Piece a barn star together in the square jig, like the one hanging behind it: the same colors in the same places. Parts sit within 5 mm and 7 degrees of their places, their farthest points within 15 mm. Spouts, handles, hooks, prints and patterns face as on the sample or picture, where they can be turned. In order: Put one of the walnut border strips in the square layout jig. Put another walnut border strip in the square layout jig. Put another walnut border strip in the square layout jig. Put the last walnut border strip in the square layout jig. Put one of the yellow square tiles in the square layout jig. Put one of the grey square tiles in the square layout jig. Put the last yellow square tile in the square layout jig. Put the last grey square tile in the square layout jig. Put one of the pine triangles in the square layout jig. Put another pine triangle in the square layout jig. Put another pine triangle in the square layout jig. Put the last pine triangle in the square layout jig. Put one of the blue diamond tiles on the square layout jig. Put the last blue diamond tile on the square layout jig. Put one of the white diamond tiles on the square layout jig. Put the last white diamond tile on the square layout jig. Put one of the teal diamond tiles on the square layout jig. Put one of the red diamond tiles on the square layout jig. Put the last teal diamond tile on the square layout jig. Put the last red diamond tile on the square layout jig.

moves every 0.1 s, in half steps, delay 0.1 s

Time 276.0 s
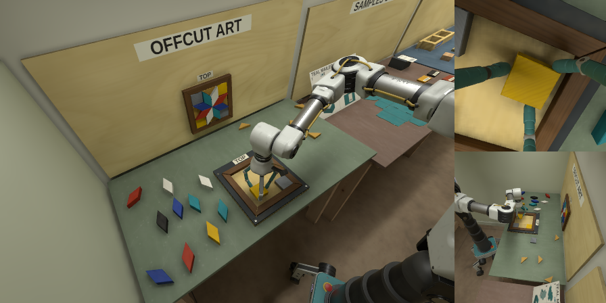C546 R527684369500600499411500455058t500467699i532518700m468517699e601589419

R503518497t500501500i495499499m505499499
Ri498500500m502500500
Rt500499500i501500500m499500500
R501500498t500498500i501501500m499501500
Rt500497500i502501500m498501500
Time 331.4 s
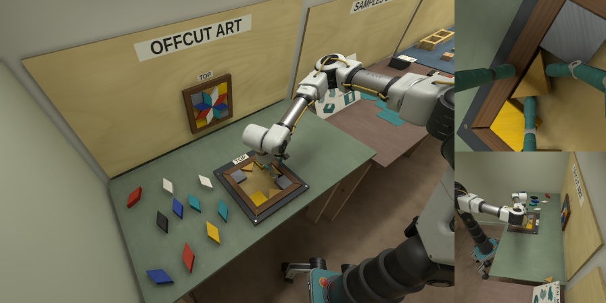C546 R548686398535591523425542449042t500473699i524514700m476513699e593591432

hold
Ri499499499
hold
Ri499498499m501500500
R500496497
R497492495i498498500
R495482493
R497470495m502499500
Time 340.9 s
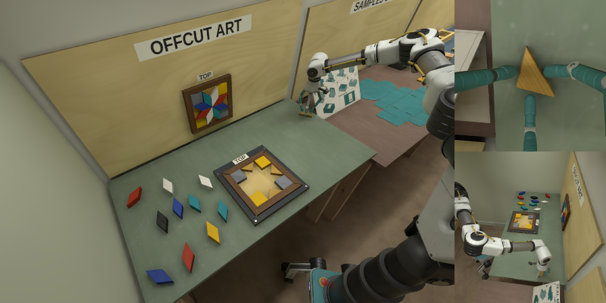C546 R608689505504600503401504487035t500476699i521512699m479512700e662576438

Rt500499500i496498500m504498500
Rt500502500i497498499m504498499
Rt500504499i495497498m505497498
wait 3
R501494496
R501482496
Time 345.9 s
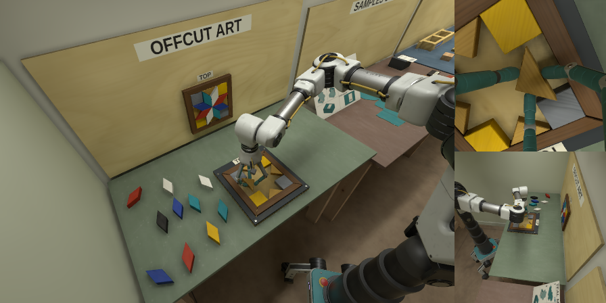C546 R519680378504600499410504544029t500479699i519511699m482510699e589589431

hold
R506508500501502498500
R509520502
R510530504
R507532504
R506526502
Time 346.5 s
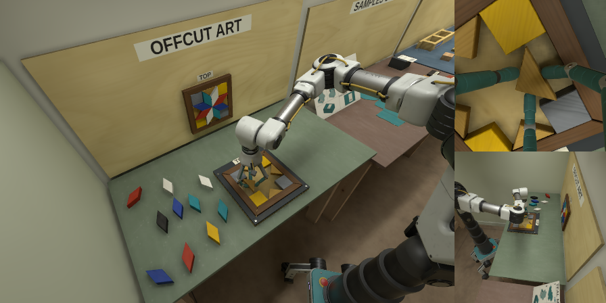C546 R520684379505600500411504545029t500479699i519511699m482510699e589591431

R503518500t500503499i496498499m502499499
R501510498t500501500i499499500m501500500
Rt500499500i501500500m499500500
Rt500498500i501500500m499500500
Rt500498500i502501500m498501500
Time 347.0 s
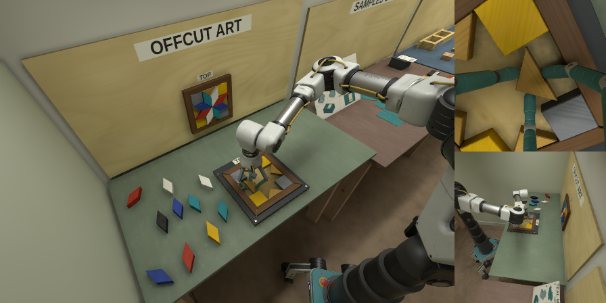C546 R520687379505600500411504545032t500477699i520511699m481510699e590592431

Rt500497500i502501500
Rt500496500i503502500m496503500
hold
Rt500498500
hold
R503496497499500502500
R506496500494500510500
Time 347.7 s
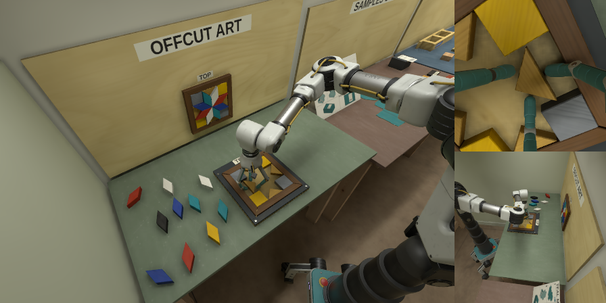C546 R520687379505600500411504545041t500473699i523513699m477513700e590592431

R507494501486500522500
R509494502482500532500
R510494501480500535500
R505494497479500537500
R500496494479500537500
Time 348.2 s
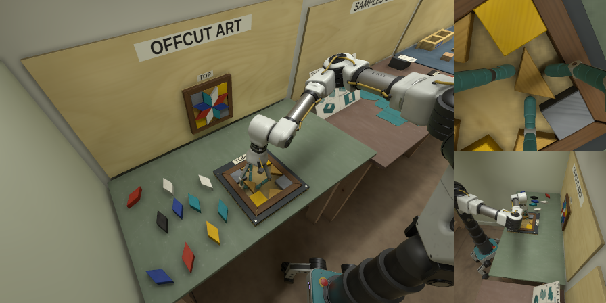C546 R520687379488599490411494545041t500473699i523513699m477513700e601593436

R494494492480500538500
R489496488480500535500
R480496483485500527500
R474498478
R473498479
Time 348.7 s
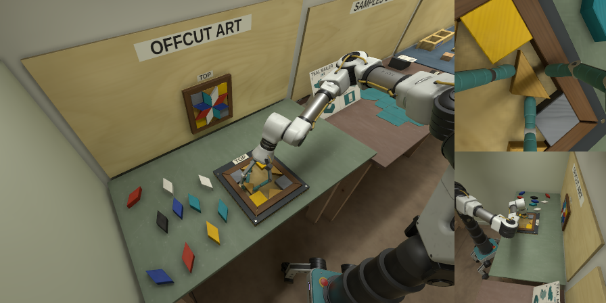C546 R517686377466591477414480547041t500473699i523513699m476513700e615593440

R479498482
hold
hold
hold
hold
R500498497
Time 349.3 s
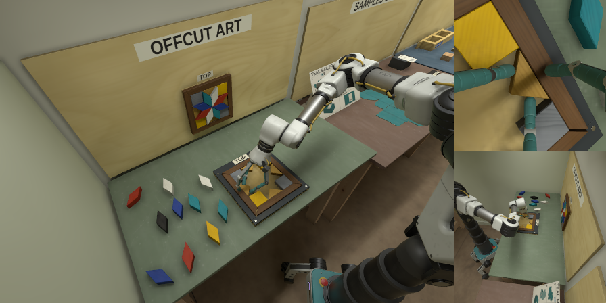C546 R513686375465591477414479547042t500472699i523513699m476513700e613595439

R498498496
hold
R498498496m500501500
hold
Rt500501501
Rm501500500
Rt500502500
hold
R504496498m502499499
R507490501t500503499
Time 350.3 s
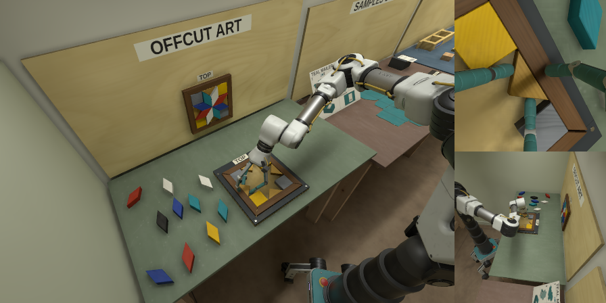C546 R513686374465591476414479547043t500471700i523513699m475514700e612595439

R507476501
R506462500t500499499i503502500m499501500e510478506
R503452500t500494500i505503500m496503500
R504448498
R501450498m497502500
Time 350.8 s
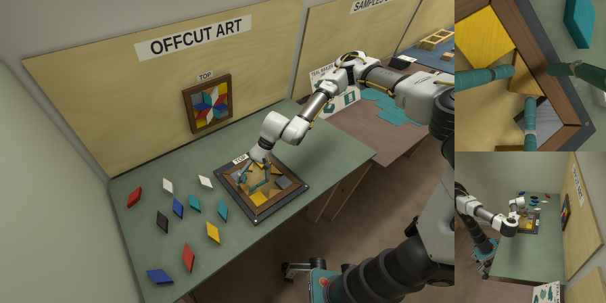C546 R513681375465591476414479547046t500471699i526515699m475515699e613592439

R503456497
R503470497
hold
hold
hold
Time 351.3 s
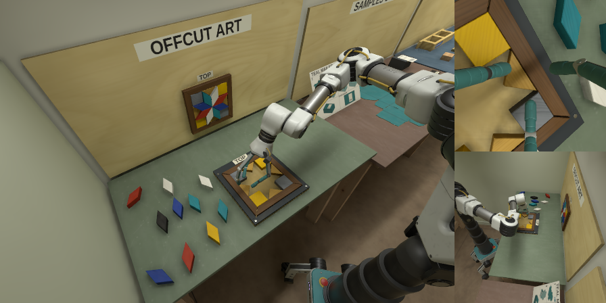C546 R514674375465591477414479547052t500468699i528516699m472517699e614589440

hold
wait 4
B502502500
B506510500
B513520500
B520532500
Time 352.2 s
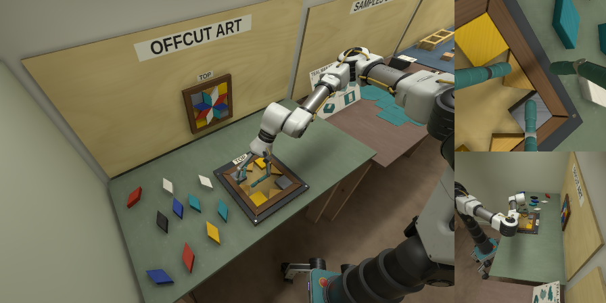C546 R513674375465591476414479547052t500468699i528516699m472517699e613589439

B526541499
B530548499
B533553499
B536556500
B536556500
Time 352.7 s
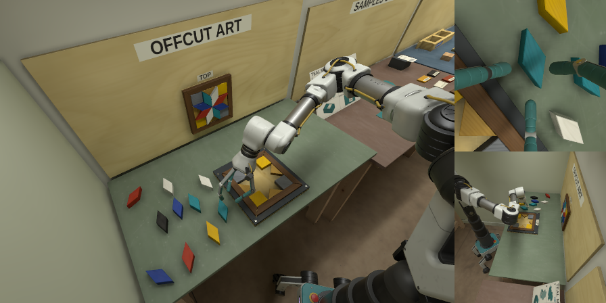C546 R493674353465591477414479547052t500468699i528516699m472517699e590590415

B535554500
B533550500
B530545499
B524538499
B518529500
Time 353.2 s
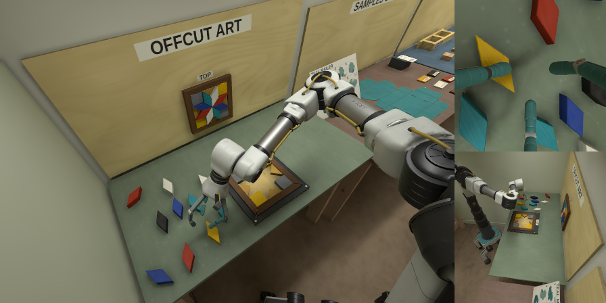C546 R472674332465591477414479547052t500468699i528516699m472517699e573589397

B512518501
hold
hold
hold
hold
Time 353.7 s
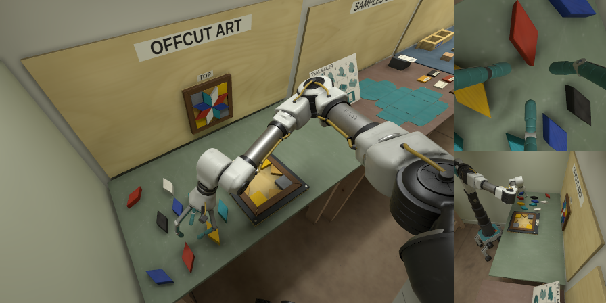C546 R465674325465591477414479547052t500468699i528516699m472517699e567589390

hold
hold
hold
hold
hold
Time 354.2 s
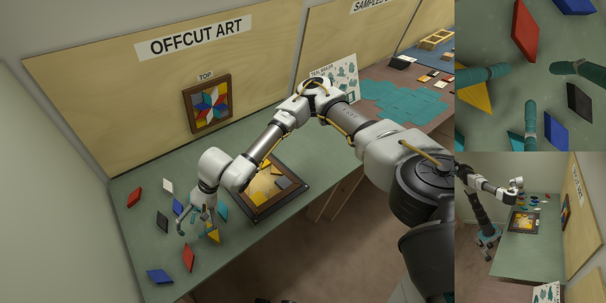C546 R465674325465591477414479547052t500468699i528516699m472517699e566589390

hold
hold
R493498508503502497500
R483498522505504491500
R464498548513506482500
R444496571518508473500
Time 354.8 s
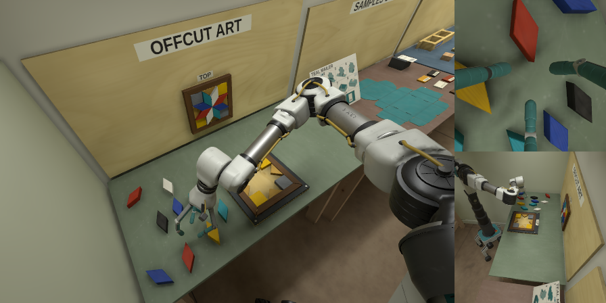C546 R464674327467592478414481548052t500468699i528516699m472517699e563589389

R432494587520512467500
R427496593521512463500
R429506594521514463500
R431518591520512465500e386498449
R444524573518510470500e404500452
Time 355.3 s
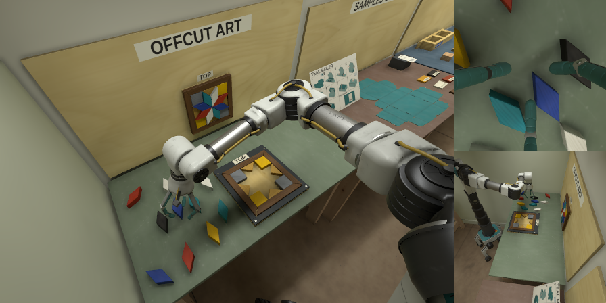C546 R453675344486599491415492552052t500467699i528516699m472517699e547588384

R461524551513508479500
R481514528
R494506510504502495500
R500500503
hold
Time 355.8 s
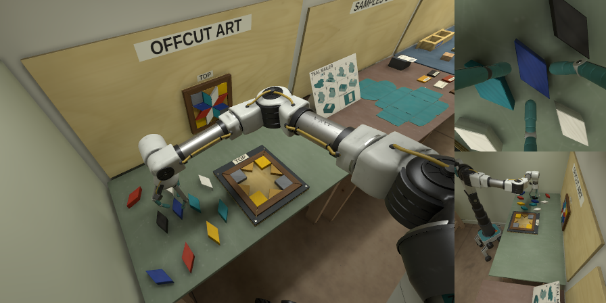C546 R446679355500600499417500556052t500467699i528516699m472517699e534589377

hold
hold
R501508498
R500522497
R500532497
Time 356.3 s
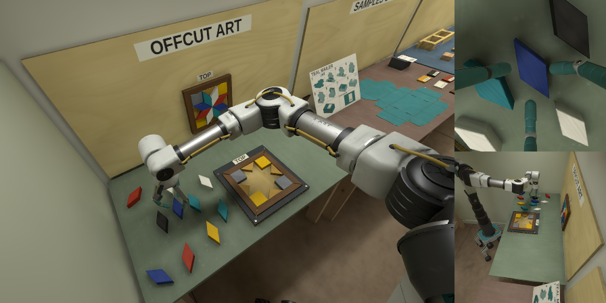C546 R445680355500600500417500556052t500467699i528516699m472517699e534589377

R501536496t500503500i498499500m501499500
R503530497t500505500i496498500m503498500
R503524497
Rt500505500i496498500m503498500
R501504498t500504500i496498500m503498500
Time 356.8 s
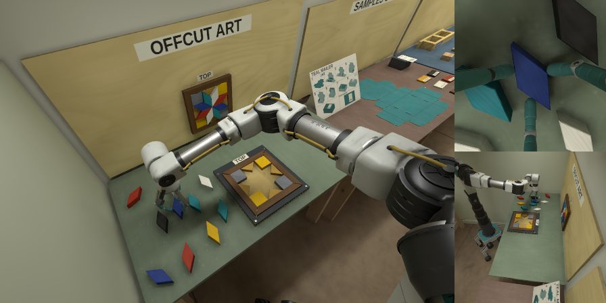C546 R445687355500600500417500556045t500472699i525515699m475515699e533592376

Rt500499500i501500500
Rt500502499i495497499m504498499
Rt500504499i494496498m505498499
Rm505498499
hold
R503494497i493497499m505498499
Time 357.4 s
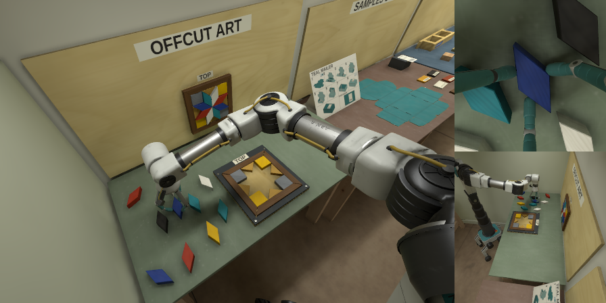C546 R445687355500600500417500556040t500476699i525514699m476513699e533592376

R503482497
R504466498
R514450502502496501500m506499499
R529440506500490500500
R555430516500478500500e552466535
R583426527500468500500e577460546
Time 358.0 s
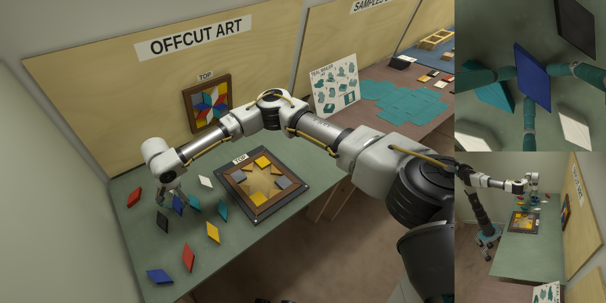C546 R447681356500600500416500554040t500476699i525514700m476513699e535590378

R606440534500460500500
R623464538500456500500i493498498m506500499
R629484540498452499500
R631494542498450499500
R631496542500450497500
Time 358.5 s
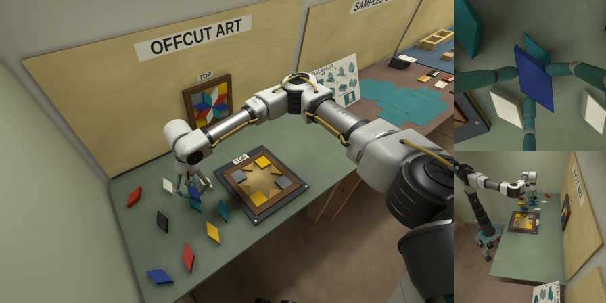C546 R467672363499600500405499531039t500477699i525513699m476513699e555584388

R632496540501450498500
R632496540501450498500
R632496540500450500500
R631496542498450499500t500500499m506501499
R631496542498450499500t500499500i493499499
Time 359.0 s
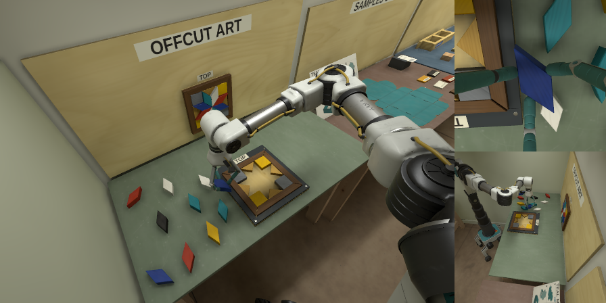C546 R495671373499600500400499492039t500477699i525514699m477513699e587580393

R631498542501450498500
R632498540501450498500t500502500i494497499m504498499
R632498540501450498500e630478472
R631500542500450497500e628480465
R629514540498452499500t500501500e620482459
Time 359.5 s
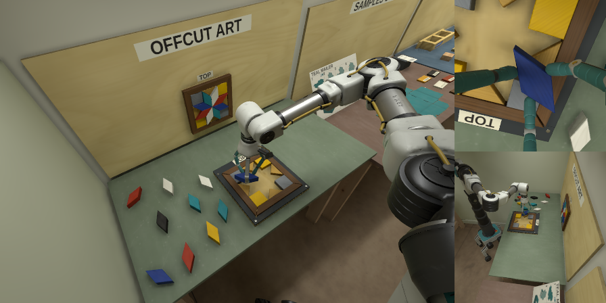C546 R519671381500600500408500462039t500477699i525513700m476513699e608576390

R623526538500454500500e606478457
R601532530500462500500m505500499e585480463
R572526520501472498500
R541516511501484498500
hold
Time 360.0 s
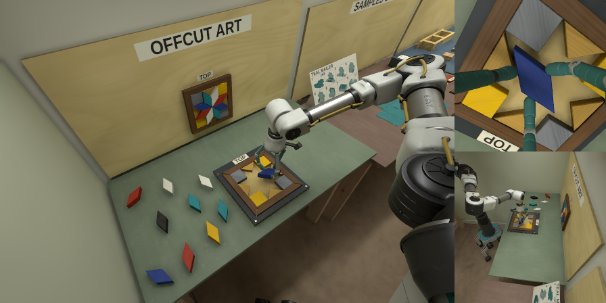C546 R542676389500600500423499437039t500477699i525513700m476513699e628573382

hold
hold
Ri493498498
Rm505500499
hold
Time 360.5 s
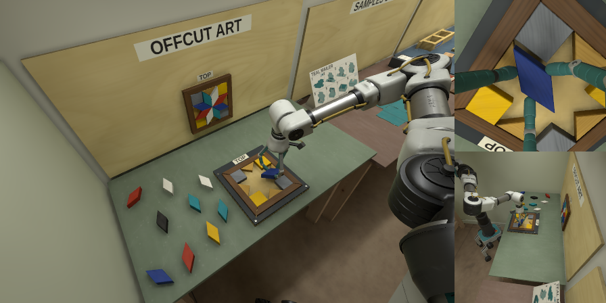C546 R544677390500600500425500434039t500477699i525513700m476513699e630572382

R500498497i494498499
R498498496
hold
hold
hold
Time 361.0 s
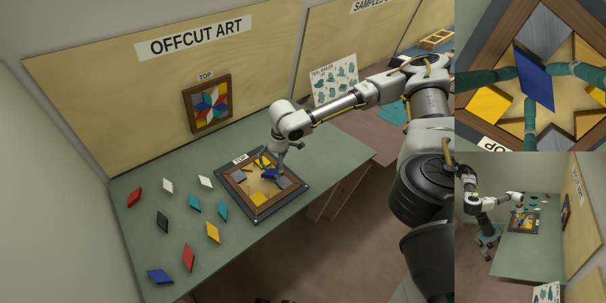C546 R544677390500600500425500434039t500477699i525513700m476513699e629572382

hold
R503504500499500502500
R506510502499502502500
R506516502m506500499
R506520500499502502500
R504524498
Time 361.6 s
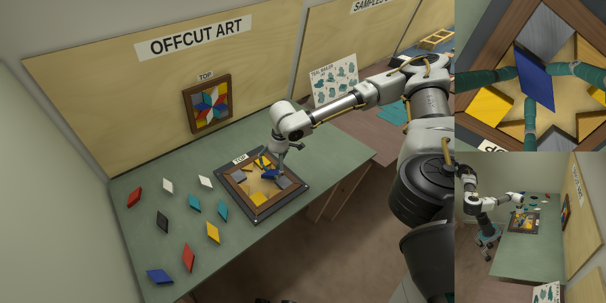C546 R544679390500600499424499435039t500477699i525513700m477514699e630572382

R504528498i495499499m504500499
Ri498500500m501500500
R503508497t500499500i501500500m499500500
Rt500498500i501501500m499501500
Rt500497500i502501500m498501500
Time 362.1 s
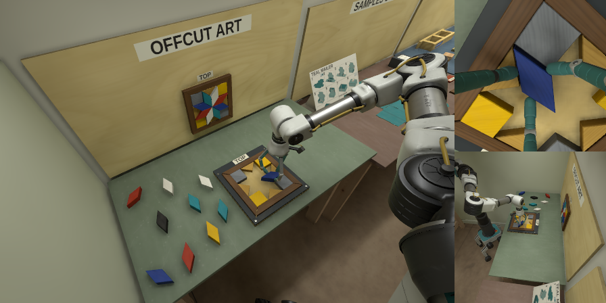C546 R545683390499600499424499435042t500476699i526514700m475514699e629572382

Rt500497500i502501500m498502500
Rt500494500i503502500m497502500
Ri501501499m498501500
Rt500496500
R501488498t500498501i499500500
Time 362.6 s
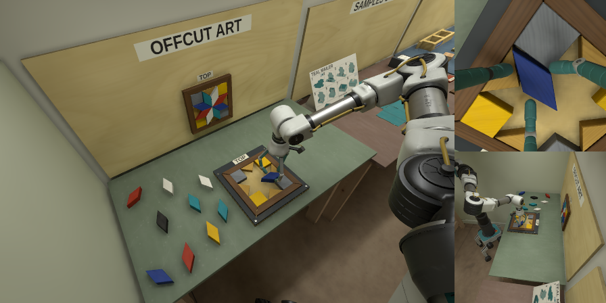C546 R545683390499600499424499435050t500469699i529516699m473516699e629572382

R501474498
R492464491500502500500t500499500i500501500m499500500
R476462476500504500500i500501500
R450466454500506500500
R424472429501508498500e445520529
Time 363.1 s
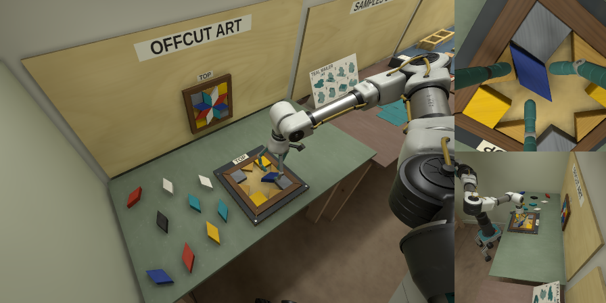C546 R543678389499600499423499436052t500467699i528516699m472516699e629572382

R404480412501512498500e419530538
R392488401500514500500
R389494399500514500500
R391496397500514500500
R391496397500514500500
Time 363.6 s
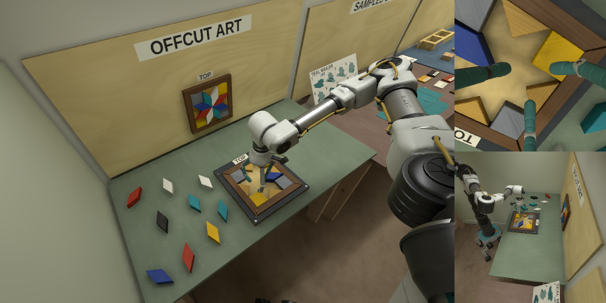C546 R521676369500600499418499443052t500467699i528516699m472516699e607577390

R391498397500514500500
R391498397500514500500
R391498397500514500500
R390498394499514502500
R392498396499514502500
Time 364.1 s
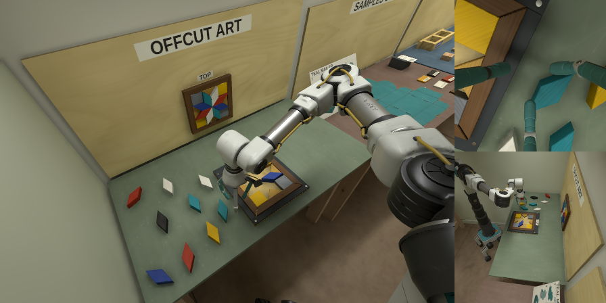C546 R501676351500600500413500451052t500467699i528516699m472516699e583582392

R392498396500514503500e356516473
R391496397502514501500
R391496397502514501500
R391496397500514500500
R391498397500516500500
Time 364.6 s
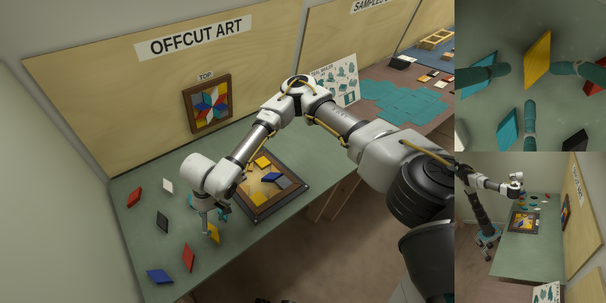C546 R479676331500600500409500460052t500467699i528516699m472516699e553586387

R391496397499516502500
R391496397500514503500
R393498397500514503500e386510417
R393502397502514501500e390508410
R392512399500514500500e397514402
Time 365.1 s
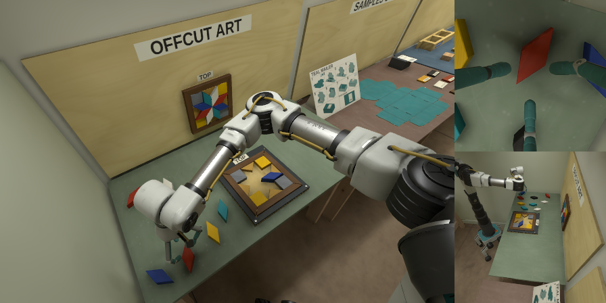C546 R457676310500600500405500469052t500467699i528516699m472516699e527589372

R406518410500512500500e414516410
R428520430499510502500
R456514456
R480508477
hold
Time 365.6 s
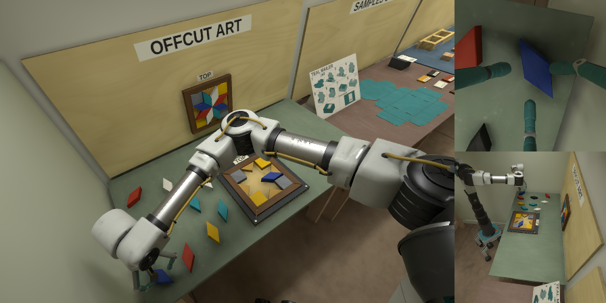C546 R441679295501600500403501477052t500467699i528516699m472516699e510592354

hold
hold
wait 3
R504496498
hold
hold
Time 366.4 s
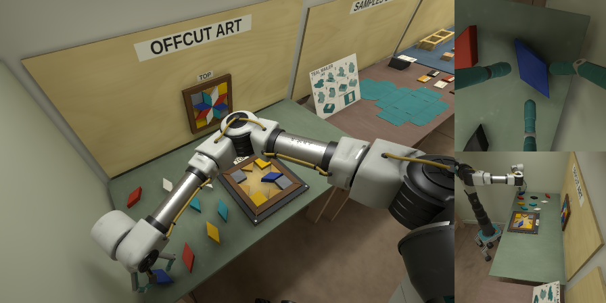C546 R441679295500600500403500476052t500467699i528516699m472516699e510592354

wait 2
R500510497
R500522497
R500534497
R500536497502502501500t500502500i498499500m502499500
R501532496t500504500i496497500m504498500
